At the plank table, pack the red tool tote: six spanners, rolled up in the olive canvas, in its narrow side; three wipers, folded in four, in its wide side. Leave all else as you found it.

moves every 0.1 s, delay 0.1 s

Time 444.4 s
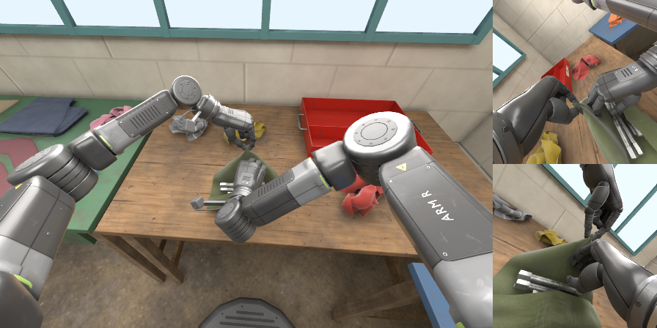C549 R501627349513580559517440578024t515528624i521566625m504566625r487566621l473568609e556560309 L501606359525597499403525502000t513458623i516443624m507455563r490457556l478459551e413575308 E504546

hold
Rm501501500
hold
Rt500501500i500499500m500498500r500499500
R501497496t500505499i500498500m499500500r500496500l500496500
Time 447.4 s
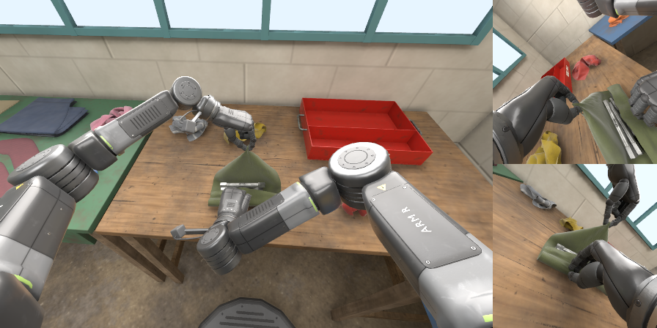C549 R490637330507590542513457590003t515538624i521555625m504556625r487557621l473559609e553574307 L501606360525597499403525502000t513458623i516443624m507455563r490457556l478459551e413575309 E504546

R501493506 L501498499
R501492506
R502494505
R502494505
R502494505
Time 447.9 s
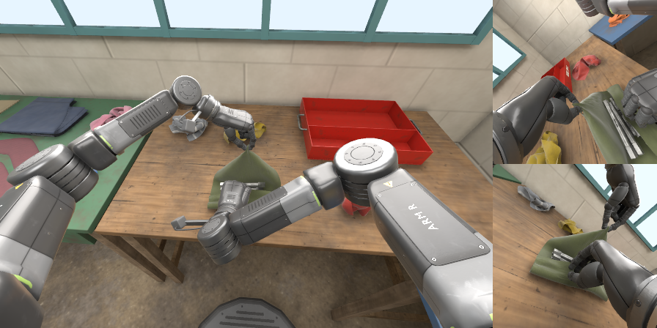C549 R490634334507591542513458590003t515538624i521556626m504556625r487557621l473559609e555572307 L501606359525597499403525502000t513458623i516443624m507455563r490457556l478459551e413575309 E504546

R501495505e501491502
R501497504e500492502
R501498502
hold
hold
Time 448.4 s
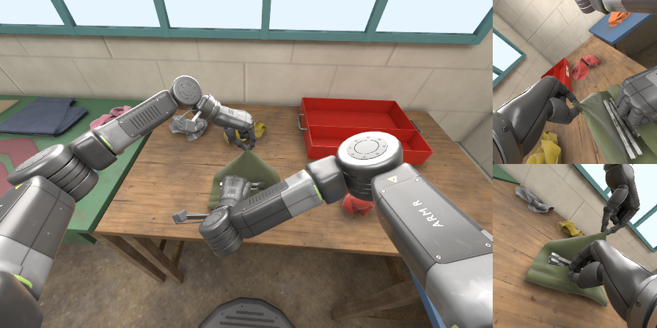C549 R490633336507591542513457590003t515538624i521556626m504556625r487557621l473559609e555569308 L501606359525597499403525502000t513458623i516443624m507455563r490457556l478459551e413575309 E504546

R501498499
hold
hold
R502499496501499500500
R503499491502499500500
R505499486504498500500
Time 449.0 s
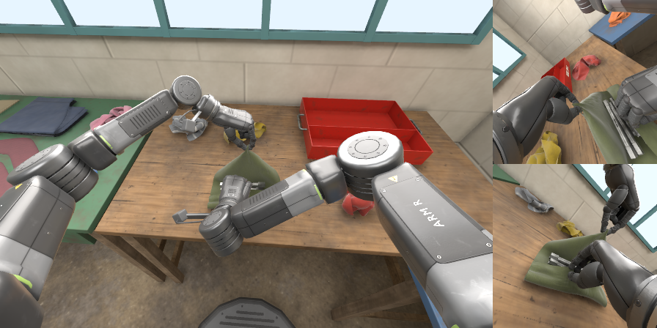C549 R491632336506590542513457589003t515538624i521556626m504556625r487557621l473559609e555569308 L501606359525597499403525502000t513458623i516443624m507455563r490457556l478459551e413575309 E504546

R507500481505497500500e495497500
R507504480506497500500e489491501
R507509481506497499500e483490501
R507512484505498499500e481493500
R506512488504498499500e483496499
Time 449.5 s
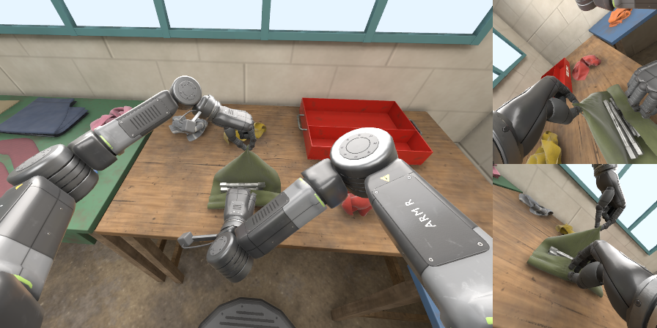C549 R493635328505586551508449586003t515538624i521556626m504556625r487557621l473559609e551567308 L501606360525597499403525502000t513458623i516443624m507455563r490457556l478459551e413575309 E504546

R505511493503499500500e487499499
R504509498e492501499
R503505503500500500500e498500500
R502501506e501497500
R502500506
